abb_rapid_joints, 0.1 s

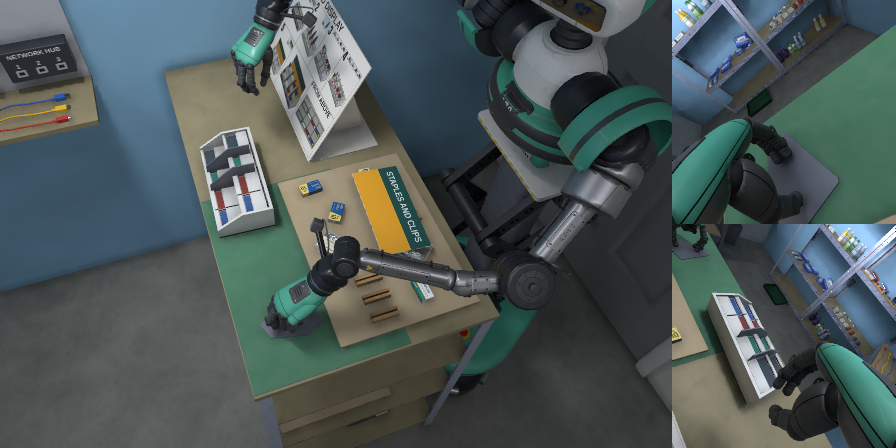R joints 124 64 -123 89 113 -47 -17, 569 -320 1049, 1 1 -100, 85 53 1, 17, tips 15 31 124, 23 63 125, 7 63 125, -10 40 66, -21 38 59. L joints 51 26 -42 74 27 -67 32, 648 189 879, 0 0 -100, -100 -3 0, 41, tips 14 -19 124, 23 -74 125, 6 -75 125, -10 -40 67, -21 -39 60. Torso joints 292. Base. Camera 756 674 1926, -21 -53 -82, -94 34 3
T_ROB_R: MoveAbsJ [123.6,64.4,-123.4,88.6,112.6,-47.1,-16.7], vmax, fine, tool0;
T_ROB_R: g_MoveTo 17.4;
T_ROB_R: Set_thumb [14.7,30.8,124.1];
T_ROB_R: Set_index [23.3,63.2,125.4];
T_ROB_R: Set_middle [6.5,63.2,125.4];
T_ROB_R: Set_ring [-9.8,40.1,65.9];
T_ROB_R: Set_little [-21.3,38.5,59.1];
T_ROB_L: MoveAbsJ [50.9,26.3,-42.0,74.3,27.3,-66.8,31.9], vmax, fine, tool0;
T_ROB_L: g_MoveTo 40.7;
T_ROB_L: Set_thumb [14.2,-18.7,124.0];
T_ROB_L: Set_index [23.4,-74.3,125.3];
T_ROB_L: Set_middle [6.0,-74.6,125.2];
T_ROB_L: Set_ring [-9.8,-40.2,66.5];
T_ROB_L: Set_little [-21.3,-39.2,59.7];
Set_torso [292.5];
Set_base [0.0,0.0,0.0];

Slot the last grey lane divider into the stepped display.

T_ROB_R: MoveAbsJ [123.6,64.3,-123.4,88.5,112.6,-47.1,-16.7], vmax, fine, tool0;
T_ROB_R: g_MoveTo 17.9;
T_ROB_R: Set_thumb [14.7,30.5,124.1];
T_ROB_R: Set_index [23.5,63.0,125.4];
T_ROB_R: Set_middle [6.5,63.2,125.3];
T_ROB_R: Set_ring [-9.8,40.3,65.5];
T_ROB_R: Set_little [-20.8,38.7,58.6];
T_ROB_L: MoveAbsJ [50.8,26.4,-42.0,74.1,27.2,-66.5,31.8], vmax, fine, tool0;
T_ROB_L: g_MoveTo 41.0;
T_ROB_L: Set_thumb [13.6,-18.4,123.9];
T_ROB_L: Set_index [24.4,-74.3,125.3];
T_ROB_L: Set_middle [6.0,-74.0,125.4];
T_ROB_L: Set_ring [-9.9,-40.1,66.0];
T_ROB_L: Set_little [-21.1,-39.1,59.6];
